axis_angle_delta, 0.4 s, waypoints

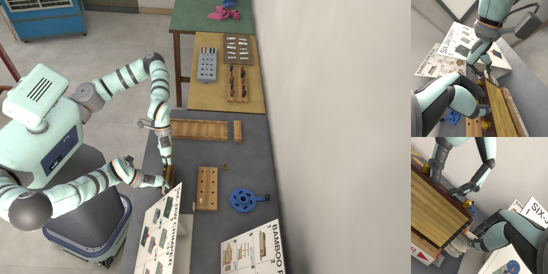R 548 37 127, 24 15 -96, 92 27 28, 6, tips 12 28 105, 17 47 106, 4 47 105. L 511 131 171, -4 4 -100, -64 76 6, 18, tips 13 -23 105, 17 -52 105, 4 -56 105. Base. Camera 837 -374 1063, -20 59 -78, 93 37 5

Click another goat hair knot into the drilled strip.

right position: 0.3 -0.3 -0.2; rotation: 0.28 0.13 0.95 3.0; gripper: 0.0; thumb: 0.2 1.7 -0.6; index: -0.1 -1.0 -0.4; middle: 0.0 -0.6 -0.3
left position: -0.1 0.2 -0.6; rotation: 0.86 0.48 0.18 0.7; gripper: 2.2; thumb: 0.0 0.0 0.0; index: 0.1 -0.9 0.2; middle: 0.0 0.0 0.0
base: 0.0 0.0 0.0
